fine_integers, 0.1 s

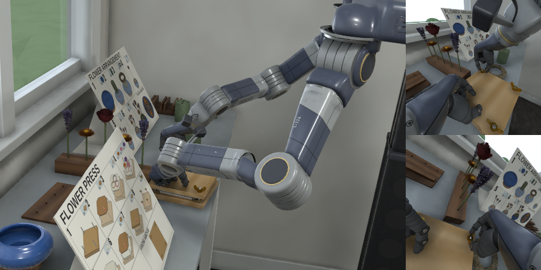R 520 -2 63, 1 1 -100, 98 -21 0, 5, tips 6 32 123, 18 60 125, 7 44 72, -10 41 65, -21 40 58. L 457 110 56, -27 -52 -81, -87 49 -2, 12, tips 19 -30 123, 17 -70 125, 6 -44 73, -10 -41 64, -21 -39 59. Base. Camera 73 1392 730, 23 -90 -37, -96 -28 9
52025,-239,6289,-24455,-19678,-161,460,562,3235,12315,1758,6015,12528,664,4375,7250,-952,4083,6456,-2118,3961,5818,45719,11049,5632,12892,-22319,4441,1235,1902,-2952,12314,1726,-6980,12470,595,-4393,7296,-965,-4081,6437,-2118,-3912,5870,0,0,0

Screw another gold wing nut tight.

51984,-357,6113,-26000,-17585,49,584,1514,3228,12413,1585,6221,12566,664,4380,7196,-954,4083,6471,-2062,3968,5753,45352,11100,4369,12935,-22339,4109,2088,1547,-2193,12472,1521,-7163,12526,597,-4395,7219,-1048,-4055,6379,-2072,-3917,5839,0,0,1
